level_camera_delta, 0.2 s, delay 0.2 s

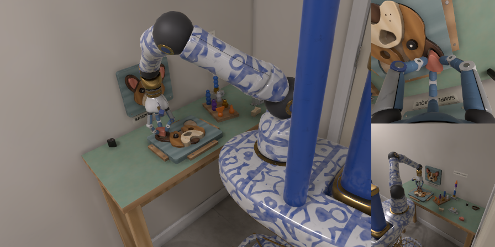R -165 557 887, 0 100 0, -98 0 21, 28, tips 0 -21 146, 20 12 146, -19 11 146. Base. Camera 622, -6 52 85, 99 12 0

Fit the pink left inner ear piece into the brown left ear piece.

R500503499500500499485t500506498i491495496m509497496
